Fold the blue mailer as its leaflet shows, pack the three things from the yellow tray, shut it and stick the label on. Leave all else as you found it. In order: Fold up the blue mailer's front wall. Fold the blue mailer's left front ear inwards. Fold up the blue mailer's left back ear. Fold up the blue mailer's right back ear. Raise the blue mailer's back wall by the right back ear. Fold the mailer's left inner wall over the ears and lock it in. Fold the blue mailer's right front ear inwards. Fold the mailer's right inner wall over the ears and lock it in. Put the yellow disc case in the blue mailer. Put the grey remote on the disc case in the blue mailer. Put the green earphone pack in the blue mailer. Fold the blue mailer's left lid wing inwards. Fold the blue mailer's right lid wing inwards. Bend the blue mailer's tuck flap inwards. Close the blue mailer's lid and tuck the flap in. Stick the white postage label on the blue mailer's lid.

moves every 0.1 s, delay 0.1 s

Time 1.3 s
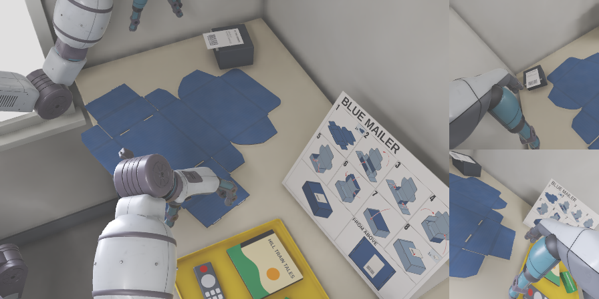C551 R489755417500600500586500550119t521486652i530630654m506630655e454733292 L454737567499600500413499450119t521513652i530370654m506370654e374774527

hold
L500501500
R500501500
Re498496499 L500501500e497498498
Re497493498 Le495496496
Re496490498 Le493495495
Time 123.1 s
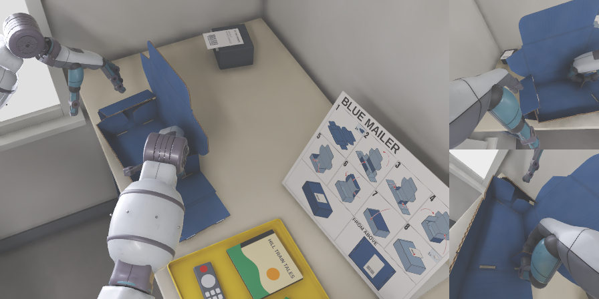C551 R475776465521597510486493599000t523540632i529558633m509557578e446741325 L419751500512596476426493433119t521514652i530370654m506370655e306755449

L498503500500495499500t500496501i500505501m500505500
L496504500500491497500t500492501i500507501m500508500
L495506500500488495500i500507501m500510500
L493508499499484494500i500505500m500505500
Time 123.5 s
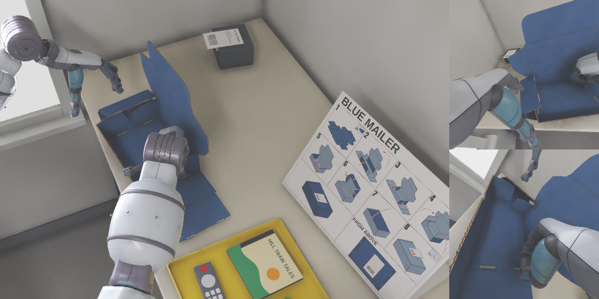C551 R475776465521597510486493599000t523540632i529558633m509557578e446741325 L418752500517596478432495427112t521509653i529377655m506376655e305758443

L493509498499482494500i500504500m500504500
L492509498500481494500
L493509498500480494500
L492509499500480493500t500499499e496511464
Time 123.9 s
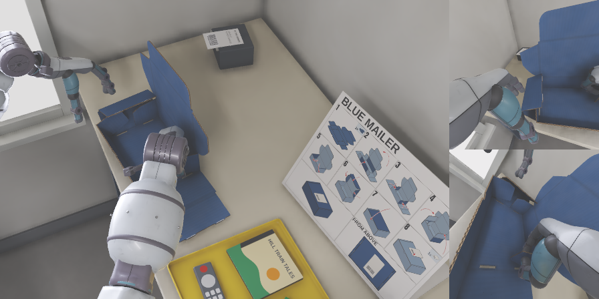C551 R475776465521597510486493599000t523540632i529558633m509557578e446741325 L415755500531594483452500412103t522504654i529381655m506381655e303763429

L493510499500481493500t500499500i500501500m500501500e488507474
L493512499500482493500t500494501i500505500m500503500e486505476
L495515499500483493500t500498500i501500500m500501500e486504477
L499519499500487492500e483502481
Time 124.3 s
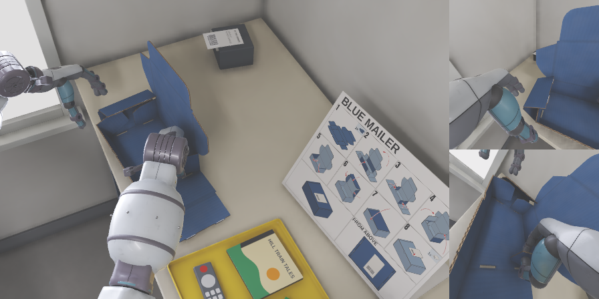C551 R475776465522597510486493599000t523540632i529558633m509557578e446741325 L412760499545589493480503402097t522501654i530385655m506383655e298766418

L502523501501491492500i500497500m500499500e480501488
L506523504499495492500e487500492
L511520506497499492500e496500496
L516511509496503493500e503499506
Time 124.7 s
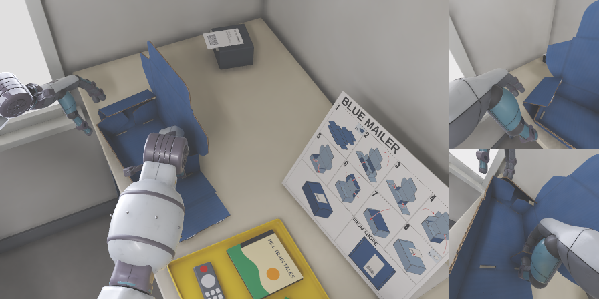C551 R475776465522597510486493599000t523540632i529558633m509557578e446741325 L414767500554584497489503401100t522502653i530382655m506382655e293766415

L517507509495506495500e504497517
L517500508496509496500e501495525
L516497506498512496500e496492528
L514496504502515496500e489490529
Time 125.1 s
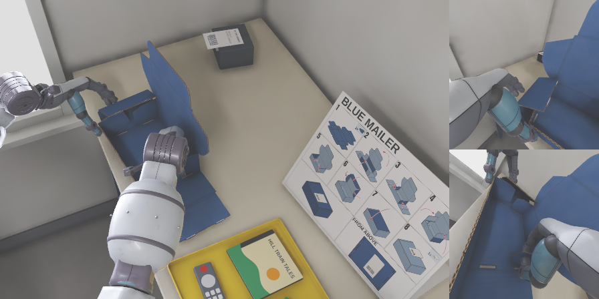C551 R475776465522597510486493599000t523540632i529558633m509557578e446741325 L421769503559580487479499402100t521502653i530382655m506382655e294764423

L513496501505517497500t501500500e484489530
R501506499 L511496498507518497500e481487531
R501507499 L511496498507518496500
L510496498506519496500i501501500
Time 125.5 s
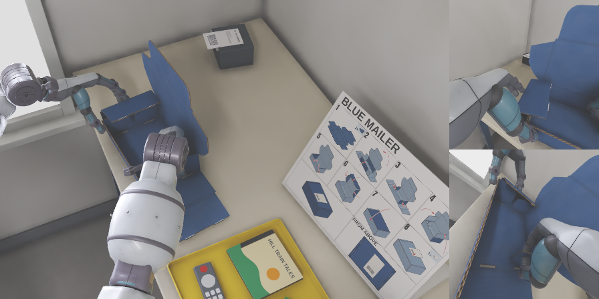C551 R475776465521597510486493599000t523540632i529558633m509557578e446741325 L426767502558579478457507410100t521503653i529381655m506382655e287759436

R501508500 L510497497505519497500
L509498496505518499500
L509499496505516501500
L509499496507512505500
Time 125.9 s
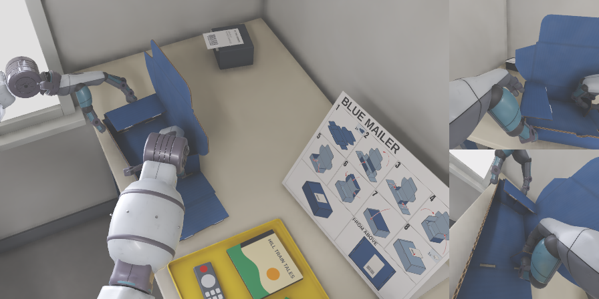C551 R475776466522597510486493599000t523540632i529558633m509557578e446741325 L429765501552580471434516426100t521503653i529381654m506382655e282751450

L508500495508508509500i502501500
L507501495508505512500
L506502496507503512500
L506503496505501510500
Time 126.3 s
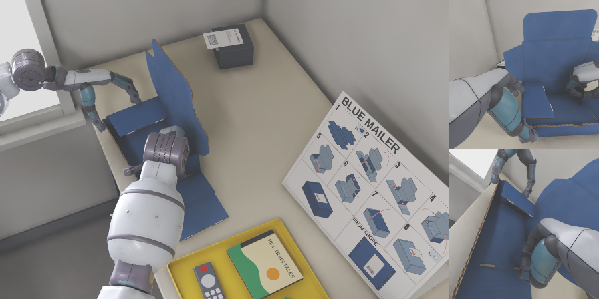C551 R475776465521597510486493599000t523540632i529558633m509557578e446741325 L431765500540589477427515433101t521503653i529381654m506382655e285748456

L505505497504501507500i502502501
L504505498501501505500i502503501
L503506498t501499501
hold
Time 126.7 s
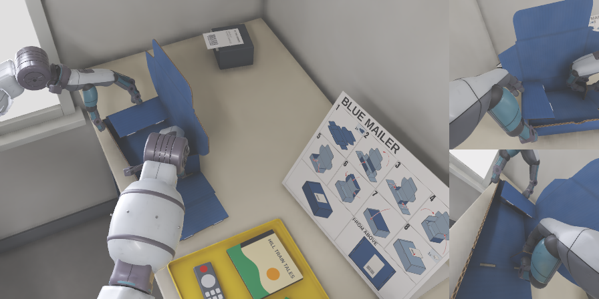C551 R475776465521597510486493599000t523540632i529558633m509557578e446741325 L431764500536592482427515433101t521503653i529380654m506382655e287748457

Li502504501
Lt501498500
Lt500501500i501506501m500503500
L504506499t500497501m500502500
Lt500485502i500513502m500505500
Lt501472501i500521502m500508500
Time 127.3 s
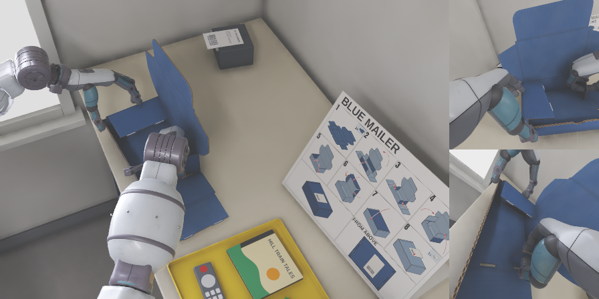C551 R475776465521597510486493599000t523540632i529558633m509557578e447741325 L431764500536592482427515433100t521503654i529381654m506384655e287748457

L503507498t501471500i501522502m500509500
L504508498t501477498i501523500m500508499
R501507500 L504508499t501481498m500505499
R501506500 L505509500t501485498i501521500
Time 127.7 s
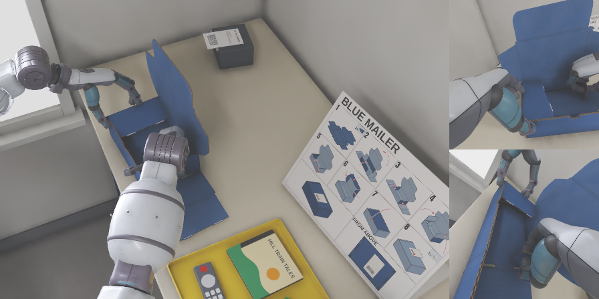C551 R475776465521597510486493599000t523540632i529558633m509557578e447741325 L431764500536591482427516433078t521489655i529385654m506395654e287748457

R501505500 Lt501490499i501516500m500499500
L504510499t501496500i500511501m500497501
R501505501 Lt501499500i500508501m500496501
L503511498t500501500i500506501m500496501
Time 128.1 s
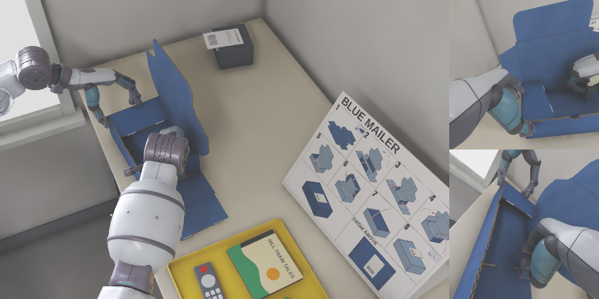C551 R475776465521597510486493599000t523540632i529558633m509557578e447741325 L432764500537591482427516434080t521490654i529387654m506393654e288748457

Lt500503500i501505501m500497500
L503511498t500500499i501507500m500500499
Lt501501499i501506500
Li500505500m500501500
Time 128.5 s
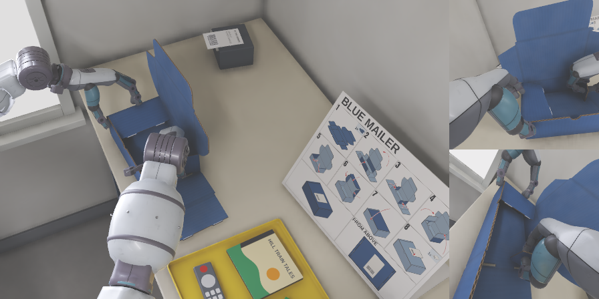C551 R475776465521597510486493599000t523540632i529558633m509557578e447741325 L432764500537591482427516434083t521493654i529387654m506391654e288748457

Li500506501m500501501
hold
L501509498498503503500t500503500i500500501m500496500
Rt503515493i502489492 L499509499498505501500m500495500
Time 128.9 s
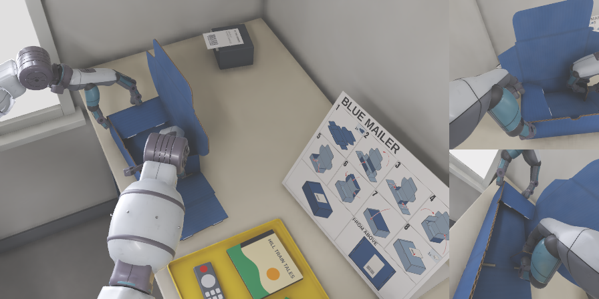C551 R475776465521597510486493599000t523540632i529558633m509557578e447741325 L432764500536591482427516434083t521493653i529387654m506392655e287748458

L496508501499508500500
L495506502500511500500t500502500i502501500m500498500
L496504504501514500500
L498503504500510501500i502505501
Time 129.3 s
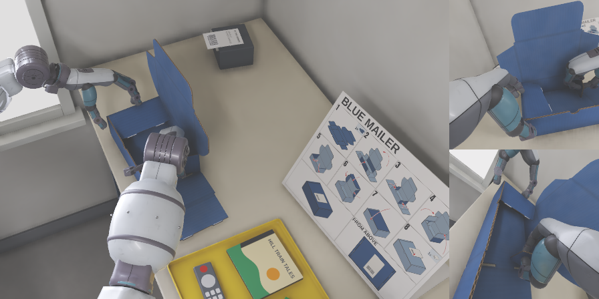C551 R475776465521597510486493599000t523540632i529558633m509557578e447741325 L430765501536591479419520445091t521497653i529383654m506387655e283743462

hold
Li500505501
hold
R501501500 L501501500500500500500i500506500
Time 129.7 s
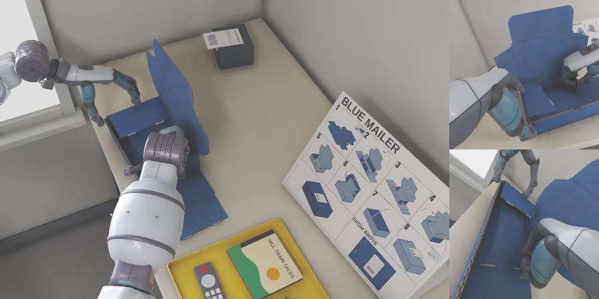C551 R475776465521597510486493599000t523540632i529558633m509557578e446741325 L430765501535591478417520448091t521497653i530384655m506387655e282742464

hold
Li500505500
R500502500 L500502500
Li499503501
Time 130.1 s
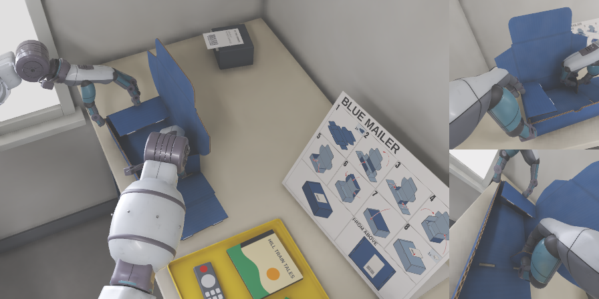C551 R475776465521597510486493599000t523540632i529558633m509557578e447741325 L430764502536591478417520448090t521498653i530388654m506387655e282742464

L500503499499499501500
L500506497498496502500i499502501
L499508497497496502500
L498508500499504502500i499501500
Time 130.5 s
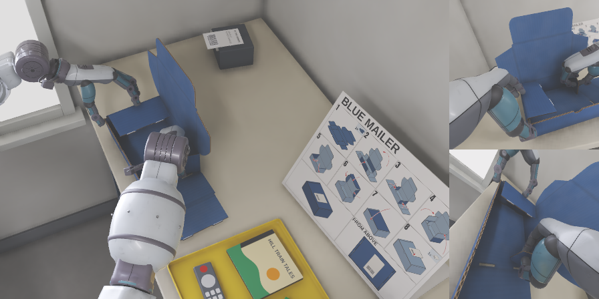C551 R475776465521597510486493599000t523540632i529558633m509557578e447741325 L430764501536591478418519446090t521498653i530388655m506387655e283743463

L498506505502511502500
L502505509504512503500
L507504510506509503500
L511503507508504504500i499502500
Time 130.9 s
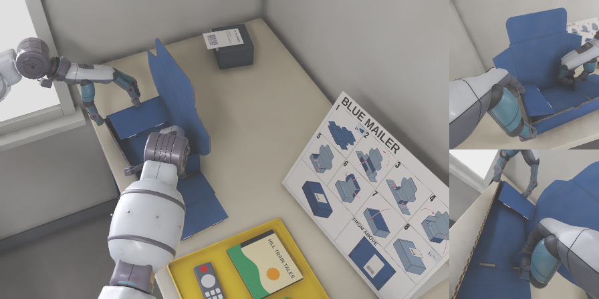C551 R475776465521597510486493599000t523540632i529558633m509556578e447741325 L430765503533592478412521457089t521498653i530388655m505387655e283738469

L512501504511500504500
L511501500514499504500i499500500
L509500498516500503500m501499500
L507499495516502503500i499499500
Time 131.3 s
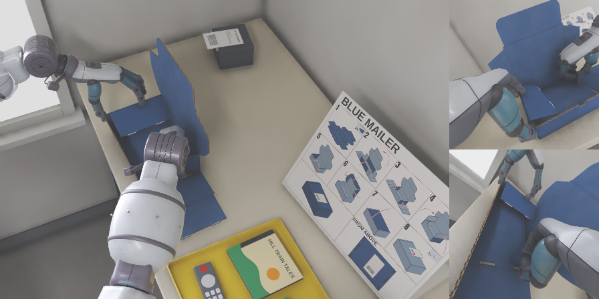C551 R475776465521597510486493599000t523540632i529558633m509556578e447741325 L434765505528596493411524462091t520500653i530389655m505387655e287739469

L506499493516506503500t502496501m501499500
L505501492513510503500t503496501i500498500
L505502493510512504500t504495501
L506503493506512505500m501499500
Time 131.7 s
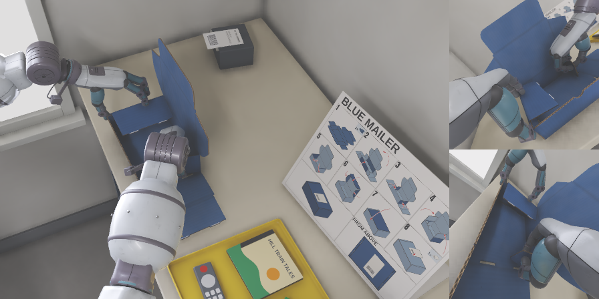C551 R476776465521597510487493599000t523540632i529559633m509556578e447741325 L436764504524596511406526478091t522498653i529387655m505387654e288737472

L506504494503510506500
L504505496501507505500t502495501m501500500
L503505497499505504500
hold
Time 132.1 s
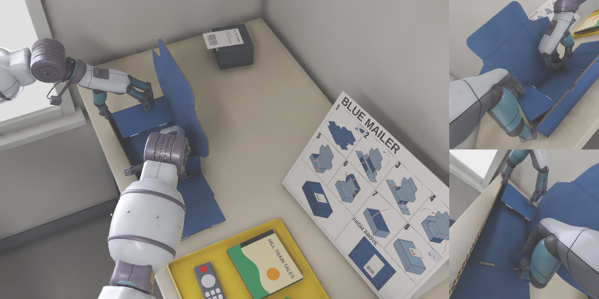C551 R475776465521597510487493599000t523540632i529558633m509556578e447741325 L437765502520597512403521490093t520499653i529387655m506385654e290733476

Lt504494501m501502501
Lm500502501
Lt504493501
Lt504492500m500503500
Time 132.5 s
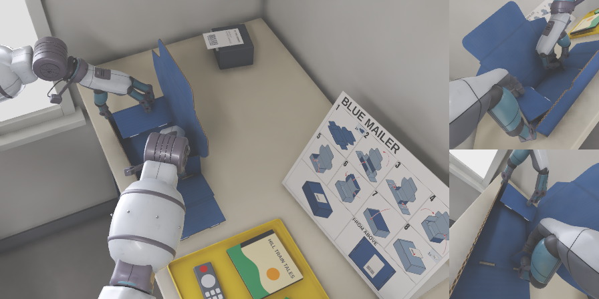C551 R475776465521597510487493599000t523540632i529558633m509556578e447741325 L437765502519598511402520490093t520500653i529387655m507385654e290732477

hold
L501503500500499501500t504492500m499504500
Lt504491501
hold
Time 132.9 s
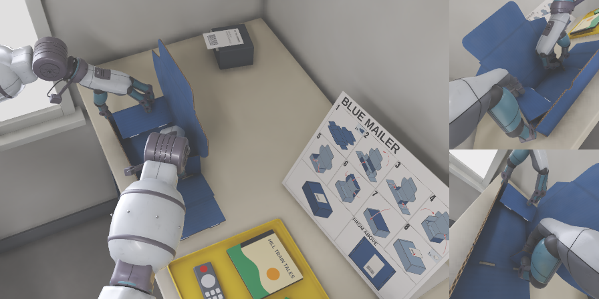C551 R475776465521597510487493599000t523540632i529558633m509556578e447741325 L437765502519598512402520491093t521499653i529387655m507385654e290732477

L501503500t505491501m499505501
Lt502494501i501501500m499504501
L500502501498500499500t501497500i501504499m499507500
L499502503498500498500i500507500m499510500
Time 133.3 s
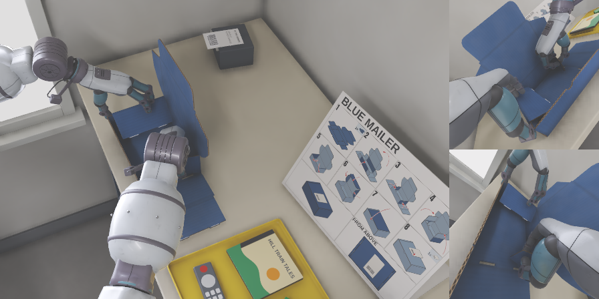C551 R475776465521597510487493599000t523540632i529558633m509556578e447741325 L437765502520597511403521491092t520499653i530388655m506385655e290732477

L499502505498500498500t501498501i500509500m500512500
L500502506498500499500i500511500m500512500
L503503506498501501500i500511500m500512500
L506505505499502503500t502498501i500511500m500512500
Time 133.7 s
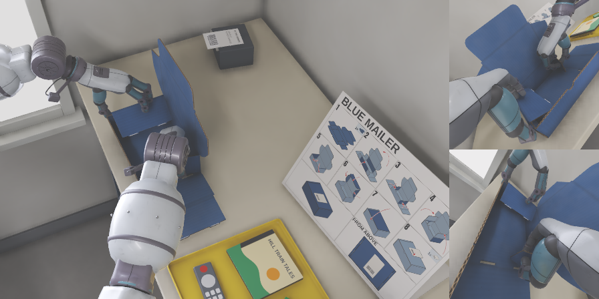C551 R475776465521597510487493599000t523540632i529558633m509556578e447741325 L437764503522597509403523492086t520502653i530399655m506392655e289731478

L507507503500506504500t502499500i500505500m499512500
L507509502500510505500i500505500m499512500
L506510501500514505500t502497501i500502500m499500500
L505510500500517506500t501484501i500510498m500503499
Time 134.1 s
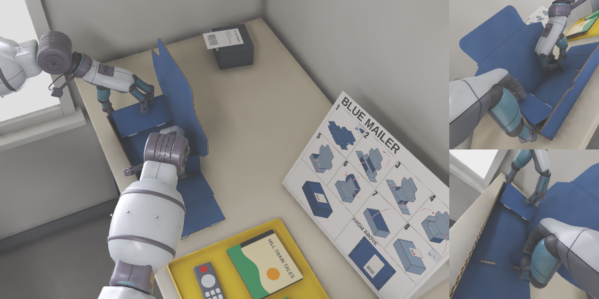C551 R475776465521597510486493599000t523540632i529558633m509556578e447741325 L440765503519598507402519506075t521501653i530408655m506403654e294728482

L503509500500519507500t501472500i500516496m500506498
L503506500500519507500t501470498i500518496m500510498
L503506498500520507500t502483499i500508498m500507499
L503507497501520506500t503483497i500510499m500514499
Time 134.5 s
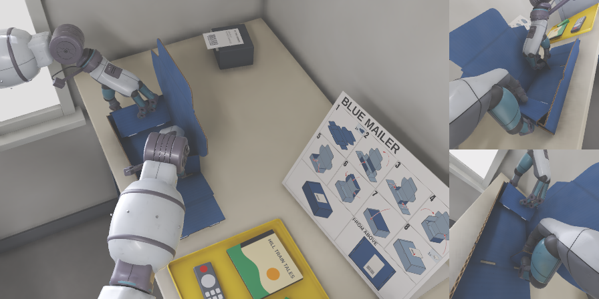C551 R475776465521597510486493599000t523540632i529558633m509556578e447741325 L440768503513599504405512529046t520481653i530425651m506405653e302723487

R500501501 L503507498501520507500t502482497i500509499m500515499
L504508499501519507500t502481496i500511499m500514499
L506508500502519508500m500512499
L507510501503519508500t501489499i500503501
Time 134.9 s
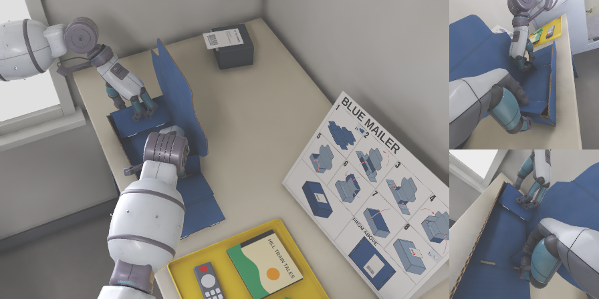C551 R475776465521597510486493599000t523540632i529558633m509556578e447741325 L441769502506600504418502558031t522476653i530433651m506417653e312720489

L509511502504519509500t500494499i500499501m500504500
L511512504504518509500t500497500i500497502m500501501
L512512505504517509500t500499500i500496501m500499501
L510511505504515508500t500500501i499496501m500498501
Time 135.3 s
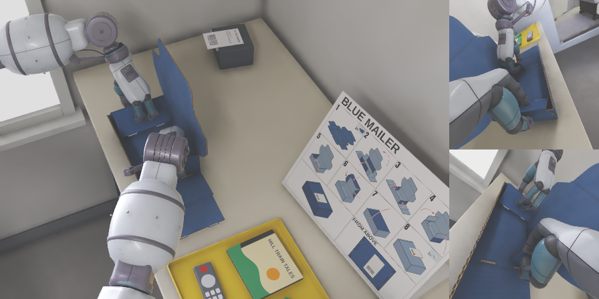C551 R475776465521597510486493599000t523540632i529558633m509556578e447741325 L444771503498600508434493575033t522478653i530431653m506420653e327716490

L507509504504511506500t499500500
L504506503503507504500t499500500i500498501
Lt499500500m500499501
L501504502
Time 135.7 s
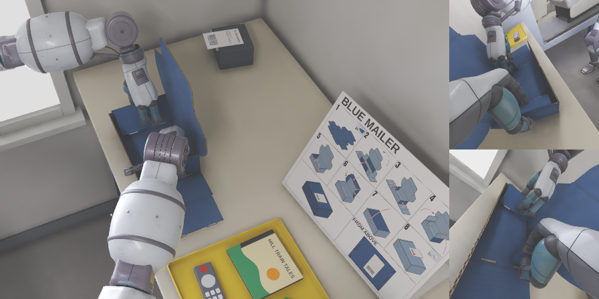C551 R475776465521597510486493599000t523540632i529558633m509556578e447741325 L446772504493599512446486583039t522481653i530427654m506418654e334714490

Lt499500500
Li500499501
hold
L500503502500499500500
L500503502500496500500i500500499
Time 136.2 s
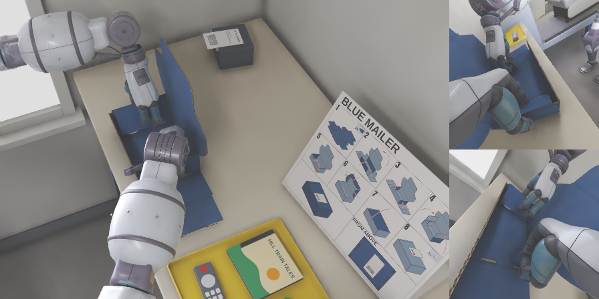C551 R475776465521597510486493599000t523540632i529558633m509556578e447741325 L446772504492599512446486583040t521482654i530426654m506417655e334714490

R500503501 L501503504499492499500t500501500i500500499m500499500
L502502505499488498500i500499500
R500504500 L503501506499485497500t501502500i500498500m500498500
L504500506499482497500t501503500i500497500m500498500
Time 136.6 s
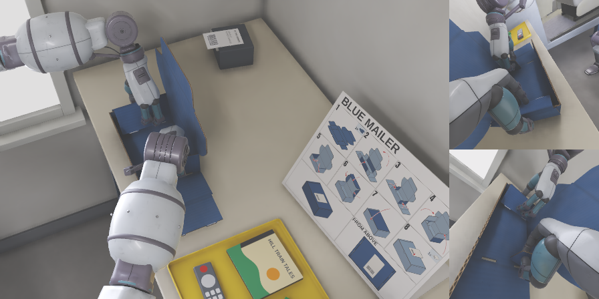C551 R475776466521597510486493599000t523540632i529558633m509556578e446741325 L447772505493599510434488575043t521483653i530425654m506415655e331715490

R501505500 L504500506498480497500t501505499i500493500m500494499
L504500507498480497500t500506500i500485501m500488499
L502499506498481496500t500506500i500480501m499485499
L498499504498484496500t500507500i500479501m499482499
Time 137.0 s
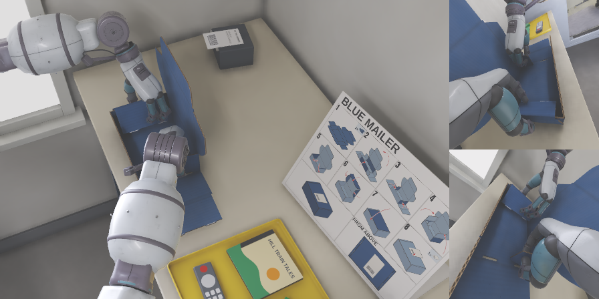C551 R475776466522597510486493599000t523540632i529558633m509557578e446741325 L448772507495600506418492557058t521489653i530415654m506405654e325718489

L492497500498487496500t500508500i500483500m499483499
L486497497499491496500t500507500i500488500m500485499
L480496495500494496500t500503500
L476496492500496496500
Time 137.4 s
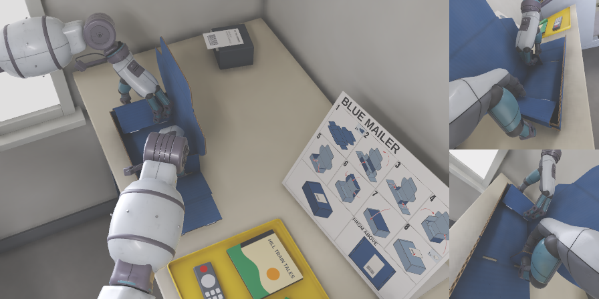C551 R475776466522597510486493599000t523540632i529558633m509557578e446741325 L445770507500600503410498543088t521498653i530394655m506384653e314721489

L475496491499495497500t500498500m500501500e462499502
L475497490499493498500t500497500m500504501
L478498489499489500500t500497500m500506501
L482499488499486500500t500497500m500507501
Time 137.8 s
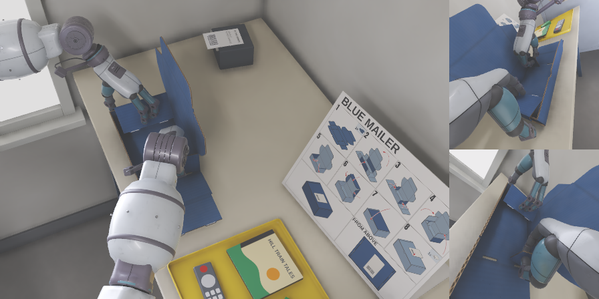C551 R475776466522597510486493599000t523540632i529558633m509557578e447741325 L435768503503600503406502535087t521496653i530392655m506383653e299720489

L490499489499484500500t500497500m500507501
L496500491500482500500m500507500
L503501493500482501500m500506500
L507501495500483501500m500505500
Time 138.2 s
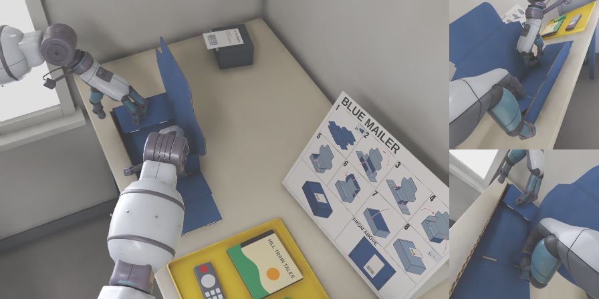C551 R475776466522597510486493599000t523540632i529558633m509557578e447741325 L431768498503600504401502511081t521493653i530392655m506390654e293722487

L511500498500486501500m500504500
L511501500500489501500
L512502502500493502500m499501500
L512503503500497504500
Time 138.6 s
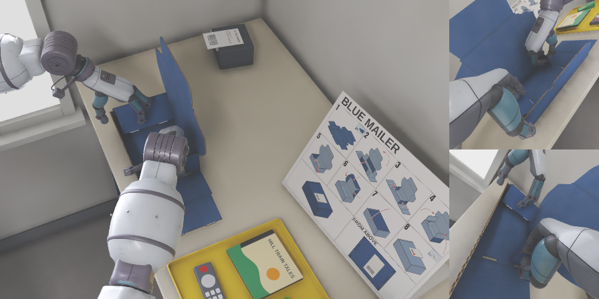C551 R475776466522597510486493599000t523540632i529558633m509557578e447741325 L435768497500600503400501492078t521492653i530392655m506395654e297726484

L510504503501500507500m499499501
L508506502501500510500m499498501
L506507501501499511500m500498501
L504507502501498511500m500498500
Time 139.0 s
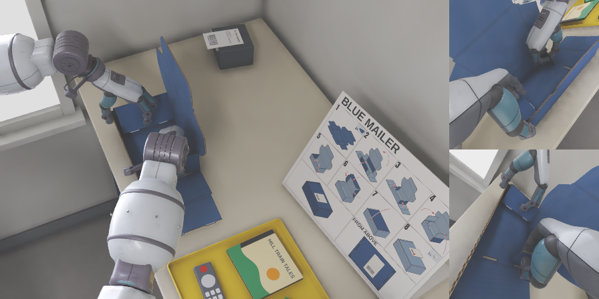C551 R475776466522597510486493599000t523540632i529558633m509557578e447741325 L438769498490599504401491492080t521494653i530392655m505394655e306725486

L503506502501496509500m500498500
L502505503501495506500t501497501
L501505503501495504500t501497500
L500504503501496503500
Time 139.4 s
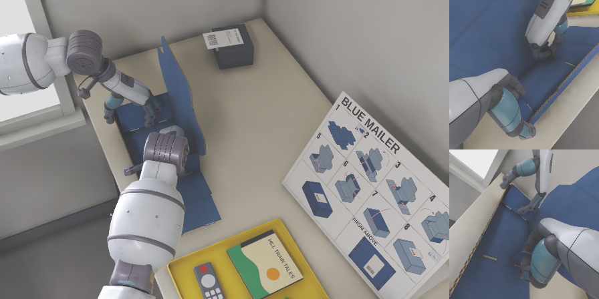C551 R475776466522597510486493599000t523540632i529558633m509557578e447741325 L438771499480598505403480486082t521494653i530392655m506392655e312725486

Lt501499500
Lt500496500i499502500m499501500
Lt500494501i499503500m499502500
Lt500495501
hold
